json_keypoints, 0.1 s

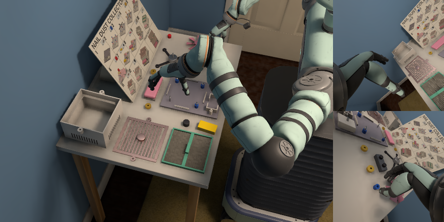R 418 -287 54, 0 0 -100, 81 59 0, 27, tips 12 19 105, 21 59 106, 5 59 105. L 468 308 377, 0 0 -100, -100 0 0, 81, tips 13 10 103, 18 -89 104, 3 -90 105. Base. Camera 287 992 1166, 17 -60 -78, -96 -28 1
{"right": {"points": [417.5, -287.1, 174.0, 398.9, -301.2, 53.9, 437.3, -273.4, 54.0], "thumb": [12.3, 19.4, 104.5], "index": [20.5, 59.5, 105.7], "middle": [5.0, 59.4, 105.4]}, "left": {"points": [468.1, 308.2, 497.2, 417.5, 308.1, 377.3, 518.1, 308.1, 377.1], "thumb": [12.7, 10.3, 103.3], "index": [17.8, -89.0, 104.3], "middle": [3.4, -89.5, 105.2]}, "base": [0.0, 0.0, 0.000]}

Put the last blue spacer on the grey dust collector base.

{"right": {"points": [418.0, -285.1, 173.6, 399.2, -299.3, 53.6, 437.9, -271.3, 53.7], "thumb": [12.5, 19.2, 104.5], "index": [20.5, 58.8, 105.7], "middle": [5.0, 59.9, 105.4]}, "left": {"points": [468.4, 308.2, 497.0, 417.9, 308.0, 377.1, 518.5, 308.1, 376.9]}, "base": [-0.1, 0.0, 0.000]}
